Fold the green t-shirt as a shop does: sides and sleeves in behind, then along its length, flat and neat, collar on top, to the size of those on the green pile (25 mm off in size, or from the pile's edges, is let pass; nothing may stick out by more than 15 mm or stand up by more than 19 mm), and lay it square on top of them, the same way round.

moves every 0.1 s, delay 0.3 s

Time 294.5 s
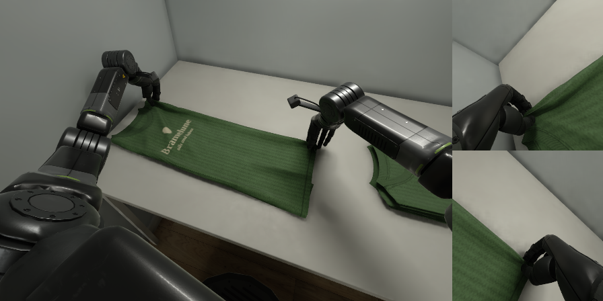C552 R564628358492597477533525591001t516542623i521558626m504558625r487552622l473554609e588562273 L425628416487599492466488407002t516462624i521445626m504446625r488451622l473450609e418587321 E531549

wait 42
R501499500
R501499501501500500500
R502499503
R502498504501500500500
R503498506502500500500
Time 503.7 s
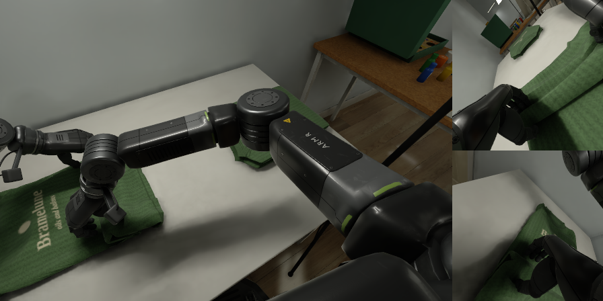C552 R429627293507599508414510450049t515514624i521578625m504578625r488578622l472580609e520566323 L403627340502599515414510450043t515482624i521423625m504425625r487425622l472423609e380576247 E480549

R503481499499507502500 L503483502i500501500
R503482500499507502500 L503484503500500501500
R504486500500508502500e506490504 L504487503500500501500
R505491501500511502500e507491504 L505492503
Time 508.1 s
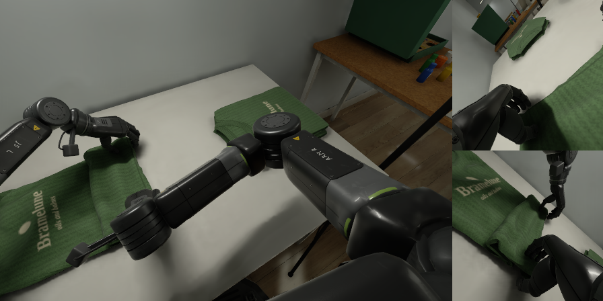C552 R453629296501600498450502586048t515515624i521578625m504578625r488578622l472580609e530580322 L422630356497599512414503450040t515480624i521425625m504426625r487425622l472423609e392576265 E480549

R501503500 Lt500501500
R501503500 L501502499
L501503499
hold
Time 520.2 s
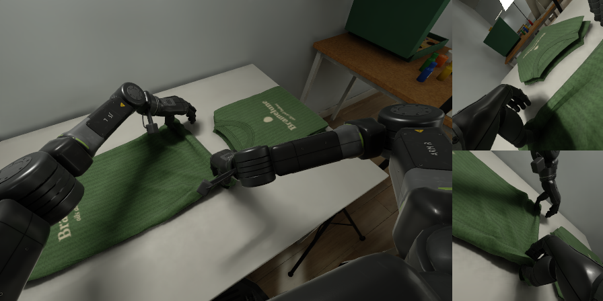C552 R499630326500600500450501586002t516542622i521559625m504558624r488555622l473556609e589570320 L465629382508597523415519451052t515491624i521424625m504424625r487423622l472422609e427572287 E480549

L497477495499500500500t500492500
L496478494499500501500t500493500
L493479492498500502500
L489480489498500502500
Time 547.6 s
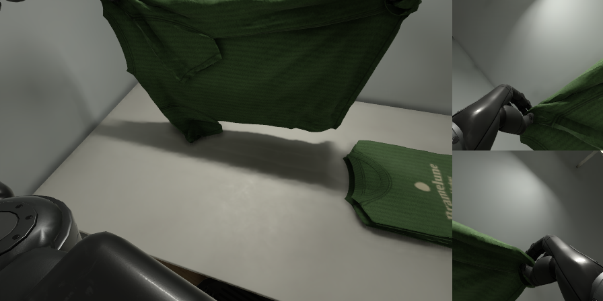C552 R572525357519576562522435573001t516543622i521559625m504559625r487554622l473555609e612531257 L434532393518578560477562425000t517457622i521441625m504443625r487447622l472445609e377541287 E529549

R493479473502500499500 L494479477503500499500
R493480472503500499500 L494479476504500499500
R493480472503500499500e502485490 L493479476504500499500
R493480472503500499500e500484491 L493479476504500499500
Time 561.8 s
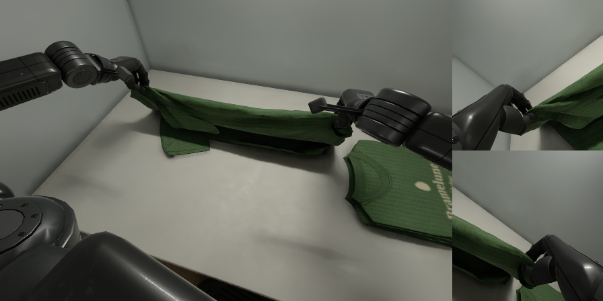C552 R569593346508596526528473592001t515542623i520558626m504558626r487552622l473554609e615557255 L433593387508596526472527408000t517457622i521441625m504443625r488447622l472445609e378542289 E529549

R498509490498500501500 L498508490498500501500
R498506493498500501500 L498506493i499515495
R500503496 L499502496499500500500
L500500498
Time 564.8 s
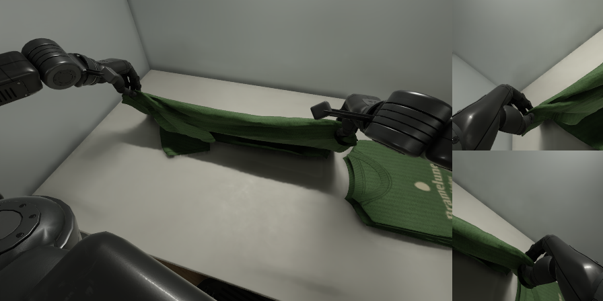C552 R566587336508597523528475593001t516541623i521557626m504558626r487551622l473553609e618554252 L430588378507597523471524407000t517458622i522442626m504443625r488448622l472446609e375539280 E529549

Rm500492496
hold
hold
hold
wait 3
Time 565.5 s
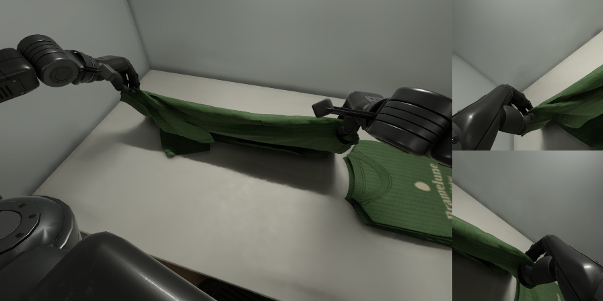C552 R566586335507597524528475593001t516542623i521558626m504558626r487551622l473553609e618554252 L430587378507597524471525407000t517458622i522442626m504443625r488448622l472446609e375539280 E529549

R499500493 L499500493
R497502487e502498497 L497502487
R496504484 L495503483499500500500
R495504484 L496504483
R495506485 L496505485
R496507487 L497506486499500500500
R497510488 L497508487
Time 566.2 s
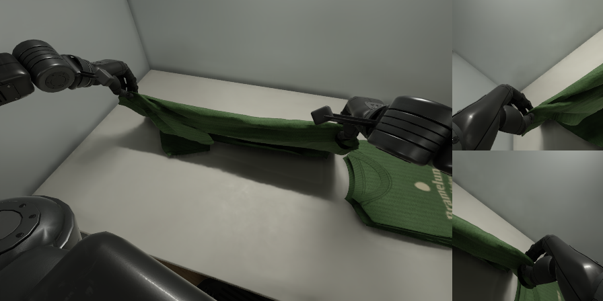C552 R564587331507597524528475593001t516542623i521558626m504558626r487551622l473553609e619555250 L428588373507597523471524407000t517458622i522442626m504443625r488448622l472446609e374536275 E529549

R497511487 L498510487498500500500
R497512488 L498512488498500501500
R497514489 L498513489498500501500
R497516489 L498515489
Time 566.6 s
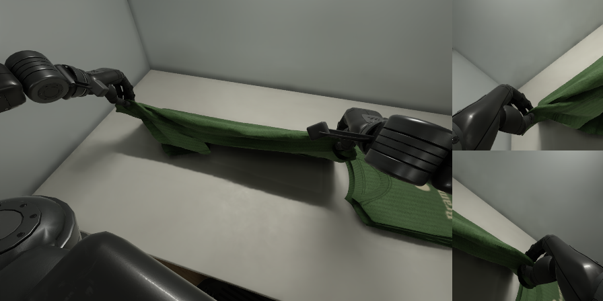C552 R562591326508597524528475593001t516542623i521558626m504558626r487551622l473553609e620557249 L427592368507597522472523407000t517458622i522442626m504443625r488448622l472446609e373535270 E529549

R498516490 L498515490498500500500
R499510494 L500510494
hold
hold
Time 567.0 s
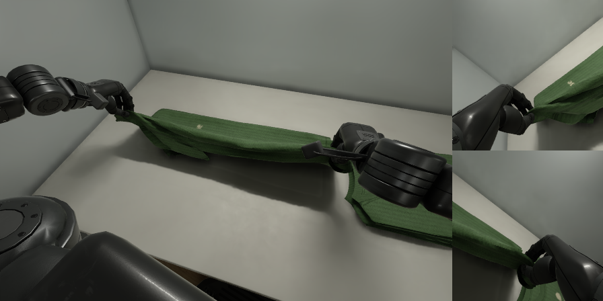C552 R561597321507597524528475593001t516542623i521558626m504558626r487551622l473553609e620561247 L426598363506598520471521406000t517458622i522442626m504443625r488448622l472446609e373534269 E529549

hold
hold
hold
hold
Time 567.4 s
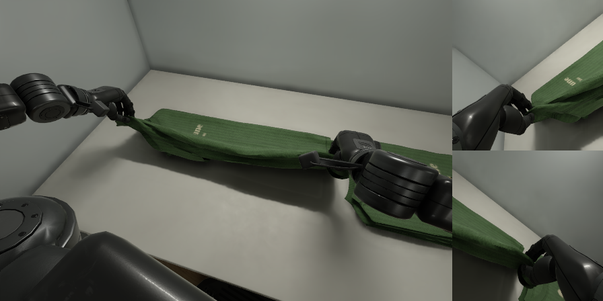C552 R561599321508597524528475593001t516542623i521558626m504558626r487551622l473553609e620562247 L425600362506598519471520406000t517458622i522442626m504443625r488448622l472446609e373534269 E529549

L501499499
R501500499
R501503498e500498500 L500502498
R500506497499500501500 L499505497500500501500
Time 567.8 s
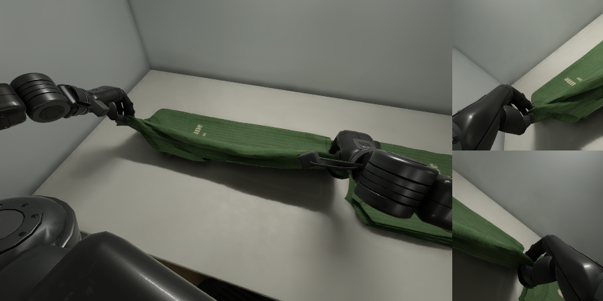C552 R561599321507597524528475593001t516542623i521558626m504558626r487551622l473553609e620562247 L425600362506598519471520406000t517458622i522442626m504443625r488448622l472446609e373534269 E529549

R500510496 L499509495499500501500
R500514495498500501500 L499513493498500501500
R500519494498500501500 L499517492498500501500
R500521495498500501500 L498520491498500501500e500507501
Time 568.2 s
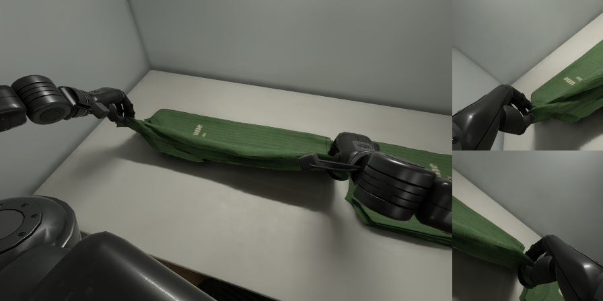C552 R560601320507597523528476593001t516542623i521558626m504558626r487551622l473553609e620562247 L425602362506598518471519406000t517458622i522442626m504443625r488448622l472446609e373534269 E529549

R499523494498500501500 L498521492498500501500
R499523495497500501500 L499522493497500501500
R499525495e497510499 L499523493497500501500
R500525496497500501500 L499523494497500501500
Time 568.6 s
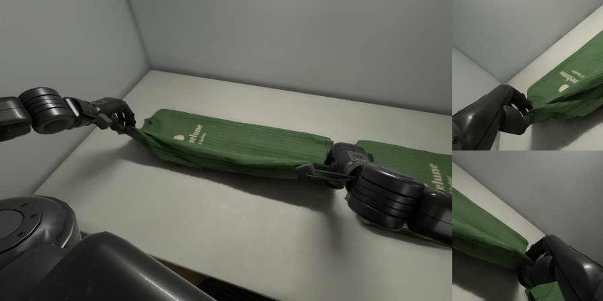C552 R560607318506598521529478593001t516542623i521558626m504558626r487551622l473553609e620566246 L424608359505599516471517406000t517458622i522442626m504443625r488448622l472446609e373535269 E529549

R500525496497500501500 L499523494497500501500
R500524496 L499523495497500501500
R500521497498500501500 L499521496
R500518498 L500517496499500501500
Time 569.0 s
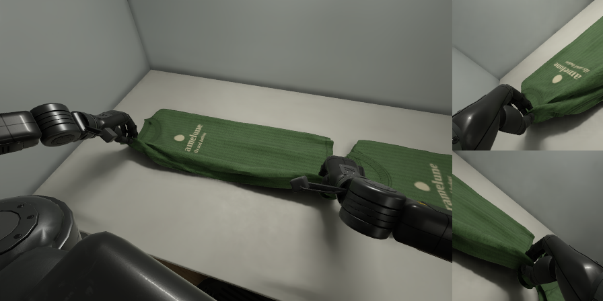C552 R559619316505599517529483594001t516542623i521558626m504558626r487551622l473553609e619571244 L423619356504599512471512405000t517458622i522442626m504443625r488448622l472446609e373538271 E529549

R500514499498500500500 L501512497499500501500
R500509499 L500508498499500501500
R501504499 L500504499
hold
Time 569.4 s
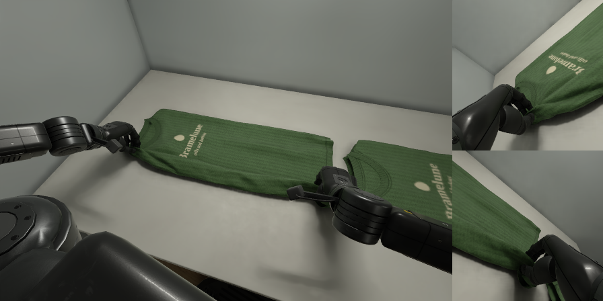C552 R559627315504599514529485595001t516542623i521558626m504558626r487551622l473553609e618576243 L423627354503600509470509405000t517458622i522442626m504443625r488448622l472446609e373541274 E529549

L501499500
R501500500
hold
hold
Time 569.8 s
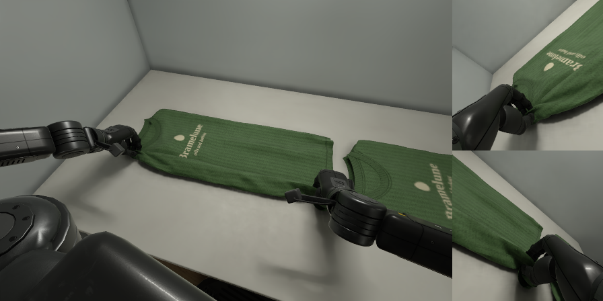C552 R559629314504599513529486595001t516542623i521558626m504557626r487551622l473553609e618576243 L423629354502600508470509405000t517458622i522442626m504443625r488448622l472446609e373541274 E529549

hold
L501500501
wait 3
Rt502521491 Lt501481492m501506498
Rt501511495i499492496m500498498r500505500l499505501 L501499499t499491496i498507497m500501499r499495500l499495500
Rt500494500i500504499m500507499r500514500l498511501 L501499499499499500500t498507500i499496499m500492500r499489500l498488500
R501500501t499483501i500512499m500512499r500518500l500517500 Lt498518502i499489500m500487500r500486500l500483500
R501500501500500501500t499480502i500513500m500512500r500513499 L501498500t498520502i500488500m500487500r501490499
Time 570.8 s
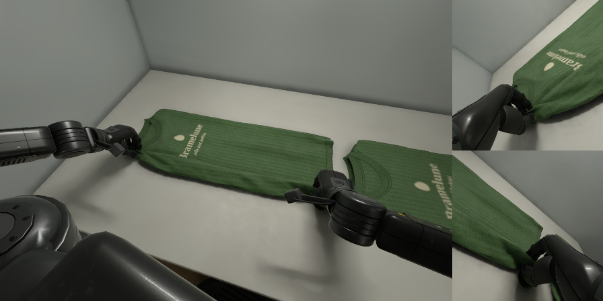C552 R559629314504599513529486595001t516542623i521558626m504557626r487551622l473553609e618576244 L423629354502600508470509405000t517458623i522442626m504443625r488448622l472446609e373541275 E529549

R501499501r500508499l501509499 Lm500493501r500491500l501492500
Rt500494500i500503500m500502500l500504499 L501497499t500505500i500497500l501497500
R501497500 L501497499
R501494500t500501500m500499500l500501500e501493503 L501494500
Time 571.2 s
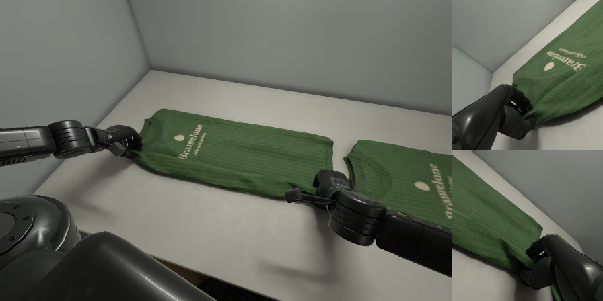C552 R559629315504599513529486595028t515526624i521569625m504569625r487568622l472569610e618576243 L423629354502600508471508405028t515474624i521431625m504430625r488434621l472430609e373541275 E529549

R501489500 L501490500
R501483501499500500500 L502484501
R502479501 L502480501
R502477501499499501500 L502479501
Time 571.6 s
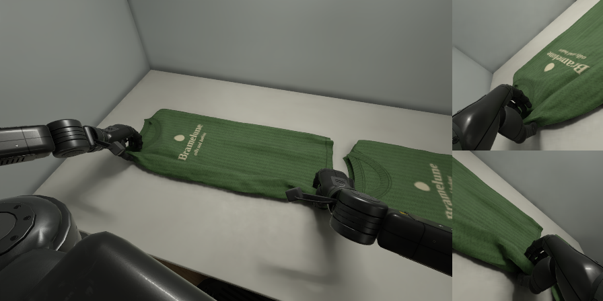C552 R559627315504599513529486595032t515523624i521570625m504570625r487571621l472572609e618574244 L423627354502600507471508405031t515476624i521430625m504430626r487430622l472428610e373540274 E529549

R502479502t500497500i500503500m500503500r500503500l500504500 L501480502t500503500i500497500m500497499r500497500l500496500
R503482507499500500500t500491500i500509500m500509500r500509500l500509500 L503482507t500509500i500491500m500492499r500491500l500491500
R504485513498500500500t500490500i500510500m500510500r500510500l500510500 L505485513t500510501i500490500m500490500r500490500l500490500e501502506
R507486523 L509487522499500500500t500508500
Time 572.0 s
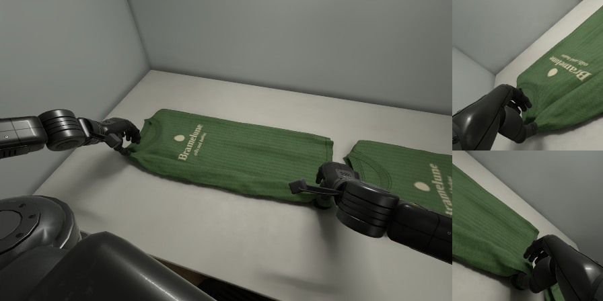C552 R559619315503599512529488595032t515523624i521570625m504570625r487571621l472572609e619570245 L423620354502600507471508405031t515476624i521430625m504430626r487430622l473428610e373537272 E529549

R509487530498500501500e495487513 L511487529
R511487536e494487515 L514488535
R512489538e492489516 L514489537
R512492536499500500500 L514491536499500500500
